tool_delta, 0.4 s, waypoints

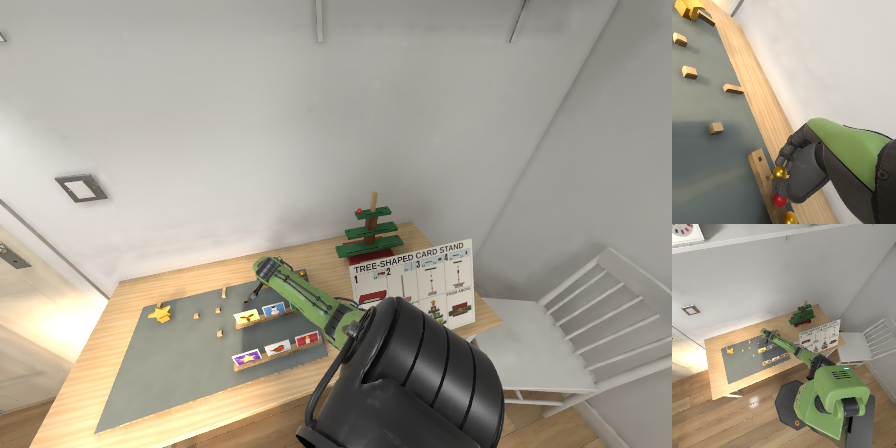R -257 703 546, 12 95 29, -74 -11 67, 14, tips 15 31 124, 23 61 125, 6 59 125, -10 42 56. Base. Head -60 39. Camera 756, 0 63 78, 100 0 0

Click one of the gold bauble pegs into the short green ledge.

R431532368509492513486t501508498i499496499m500496498r499501500 B500500500 E500500
